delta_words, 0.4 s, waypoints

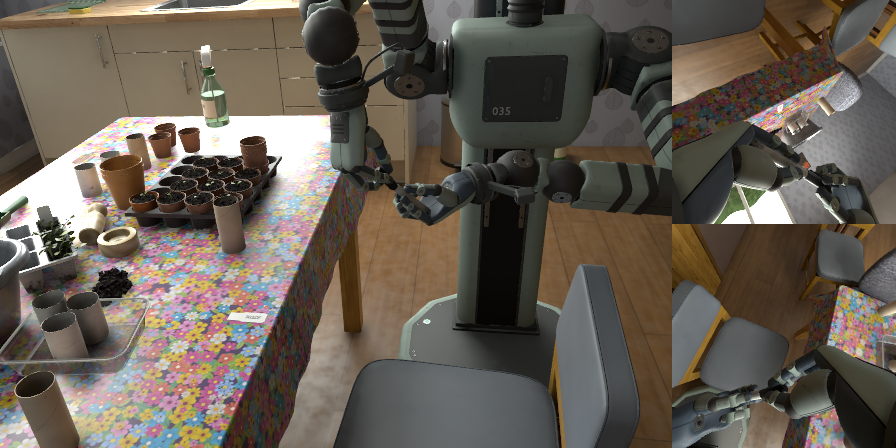R 43 333 742, 52 75 41, -43 65 -62, 4, tips 13 29 104, 20 44 106, 6 48 105, -8 36 47. L 77 379 765, -74 -54 -40, 59 -81 0, 3, tips 13 -30 105, 21 -44 106, 6 -47 105, -9 -36 49. Camera 548, -3 48 88, 100 7 0

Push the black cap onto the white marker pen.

R right 2 down 1 away 1 tipaway 0 open 48t499471501i504542498m501529500r499501526 L left 1 up 2 near 1 tipaway 0 close 3t500490497i499501499m499505497r500500500
